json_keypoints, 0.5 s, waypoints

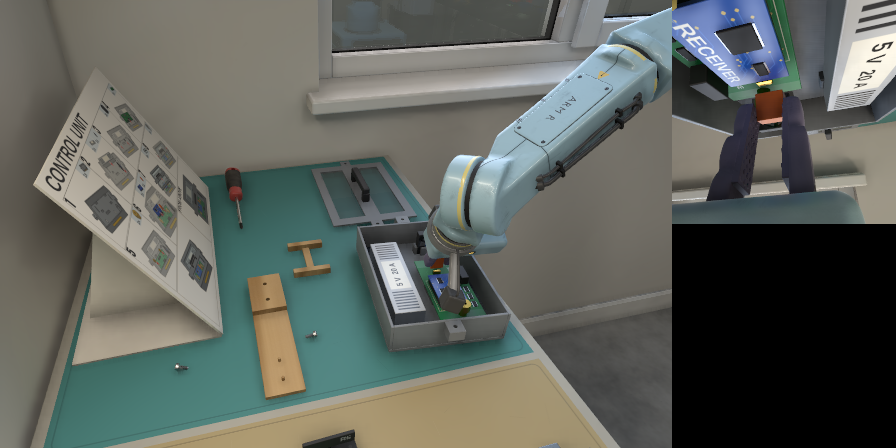R 454 -423 59, -5 -49 -87, 99 -10 0, 18. Base. Camera 738 65 495, -22 -80 -57, -97 26 1
{"arm": {"points": [459.7, -364.5, 163.3, 435.0, -421.4, 58.8, 473.2, -425.3, 59.0]}, "base": [0.0, 0.0, 0.000]}

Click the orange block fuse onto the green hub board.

{"arm": {"points": [455.2, -360.3, 160.7, 440.4, -420.8, 57.6, 460.6, -422.7, 57.8]}, "base": [0.0, -0.3, 0.000]}
